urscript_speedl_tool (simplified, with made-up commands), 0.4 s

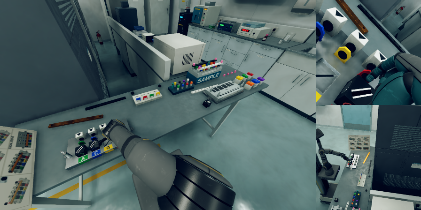R -226 526 286, -5 100 -3, -44 0 90, 32, tips 13 9 104, 12 70 105, 5 37 61. Base. Camera 584, 0 72 70, 100 0 0

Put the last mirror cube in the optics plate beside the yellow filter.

speedl(in_tool([-0.117, 0.018, -0.134, -0.02, -0.02, 0.40]), a=5)
rq_move(154)
set_thumb([0.000, 0.000, 0.000])
set_index([0.000, 0.000, 0.000])
set_middle([0.000, 0.000, 0.000])
set_base([0.000, 0.000, 0.000])
